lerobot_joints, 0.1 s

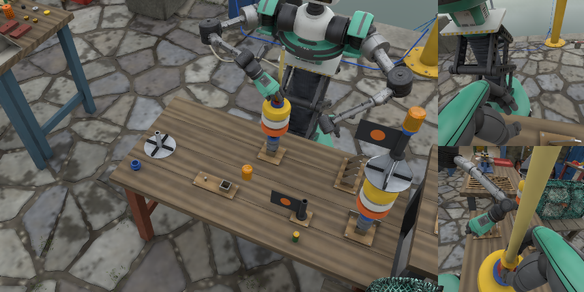R joints 98 42 -76 99 116 -66 2, 465 -4 381, -40 22 -89, 49 87 0, 20, tips 15 28 124, 24 62 125, 6 64 125, -9 40 59, -21 40 53. L joints 97 49 -106 95 116 -104 -96, 371 256 186, -22 41 -89, 87 49 1, 18, tips 15 -30 124, 23 -63 125, 6 -64 125, -10 -40 66, -21 -39 60. Torso joints 191. Base. Camera 1692 352 1523, -58 -30 -76, -44 90 -2
{"right_j1.pos": 98.1, "right_j2.pos": 42.0, "right_j3.pos": -75.8, "right_j4.pos": 98.9, "right_j5.pos": 115.9, "right_j6.pos": -66.2, "right_j7.pos": 2.2, "right_grip.pos": 21, "right_thumb_x.pos": 14.7, "right_thumb_y.pos": 28.4, "right_thumb_z.pos": 124.0, "right_index_x.pos": 23.9, "right_index_y.pos": 62.1, "right_index_z.pos": 125.4, "right_middle_x.pos": 6.2, "right_middle_y.pos": 64.1, "right_middle_z.pos": 125.1, "right_ring_x.pos": -9.5, "right_ring_y.pos": 40.3, "right_ring_z.pos": 58.5, "right_little_x.pos": -21.0, "right_little_y.pos": 39.7, "right_little_z.pos": 52.7, "left_j1.pos": 97.3, "left_j2.pos": 48.8, "left_j3.pos": -106.4, "left_j4.pos": 94.5, "left_j5.pos": 116.2, "left_j6.pos": -104.2, "left_j7.pos": -96.0, "left_grip.pos": 18, "left_thumb_x.pos": 14.7, "left_thumb_y.pos": -30.5, "left_thumb_z.pos": 124.2, "left_index_x.pos": 23.5, "left_index_y.pos": -62.8, "left_index_z.pos": 125.0, "left_middle_x.pos": 6.2, "left_middle_y.pos": -63.6, "left_middle_z.pos": 125.2, "left_ring_x.pos": -9.7, "left_ring_y.pos": -40.2, "left_ring_z.pos": 65.8, "left_little_x.pos": -21.3, "left_little_y.pos": -39.2, "left_little_z.pos": 59.5, "t1.pos": 190.5, "forward.pos": 0.0, "left.pos": 0.0, "turn_left.pos": 0.0}

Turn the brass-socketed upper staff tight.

{"right_j1.pos": 102.4, "right_j2.pos": 50.2, "right_j3.pos": -80.7, "right_j4.pos": 113.5, "right_j5.pos": 99.3, "right_j6.pos": -54.4, "right_j7.pos": 34.2, "right_grip.pos": 5, "right_thumb_x.pos": 16.6, "right_thumb_y.pos": 44.5, "right_thumb_z.pos": 119.7, "right_index_x.pos": 22.1, "right_index_y.pos": 53.1, "right_index_z.pos": 122.9, "right_middle_x.pos": 5.9, "right_middle_y.pos": 55.5, "right_middle_z.pos": 122.1, "right_ring_x.pos": -10.0, "right_ring_y.pos": 40.8, "right_ring_z.pos": 57.3, "right_little_x.pos": -20.9, "right_little_y.pos": 40.8, "right_little_z.pos": 51.9, "left_j1.pos": 97.2, "left_j2.pos": 48.7, "left_j3.pos": -106.5, "left_j4.pos": 94.4, "left_j5.pos": 116.1, "left_j6.pos": -104.2, "left_j7.pos": -96.1, "left_grip.pos": 19, "left_thumb_x.pos": 14.7, "left_thumb_y.pos": -30.2, "left_thumb_z.pos": 124.3, "left_index_x.pos": 23.5, "left_index_y.pos": -63.0, "left_index_z.pos": 125.0, "left_middle_x.pos": 6.2, "left_middle_y.pos": -63.8, "left_middle_z.pos": 125.2, "left_ring_x.pos": -9.7, "left_ring_y.pos": -40.2, "left_ring_z.pos": 65.9, "left_little_x.pos": -21.1, "left_little_y.pos": -39.2, "left_little_z.pos": 59.6, "t1.pos": 190.7, "forward.pos": -0.2, "left.pos": 0.0, "turn_left.pos": 0.0}
